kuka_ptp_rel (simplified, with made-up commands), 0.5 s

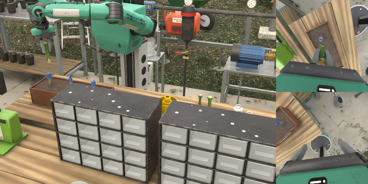R joints 129 51 -100 103 -61 105 -111, 507 -277 357, -1 0 -100, -26 -96 0, 110. L joints 117 5 -106 57 119 -95 -63, 688 -2 302, -1 1 -100, -92 39 1, 20. Torso joints 602. Base. Camera 1763 1314 909, -73 -50 -47, -55 83 -2

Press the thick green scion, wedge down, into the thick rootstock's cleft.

R: PTP_REL {A1 -0.01, A2 0.09, A3 -0.01, A4 0.00, A5 -0.02, A6 0.01, A7 -0.08}
L: PTP_REL {A1 -1.21, A2 -1.33, A3 0.22, A4 -1.42, A5 -0.58, A6 0.71, A7 -0.28}
L: GRIP(17.7)
